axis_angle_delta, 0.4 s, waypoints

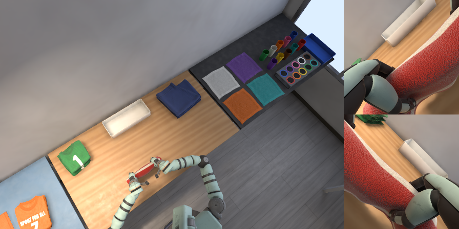R 635 -74 899, -1 10 -100, 100 3 0, 17, tips 13 26 103, 18 55 105, 3 57 105. L 639 91 900, -1 -10 -100, -100 7 0, 24, tips 13 -21 104, 18 -58 105, 3 -58 105. Base. Camera 329 121 2662, 28 -28 -92, -62 -79 5

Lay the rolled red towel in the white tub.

right position: 4.8 -0.2 2.6; rotation: 0.04 -0.86 0.51 0.5; gripper: 1.8; thumb: -0.1 -0.2 0.0; index: -0.1 0.0 0.0; middle: 0.0 -0.1 0.0
left position: 4.7 -0.1 2.6; rotation: -0.13 -0.72 0.68 0.5; gripper: 1.6; thumb: 0.0 -0.5 -0.1; index: 0.0 0.4 -0.1; middle: 0.0 0.3 -0.1
base: 0.0 0.0 0.0
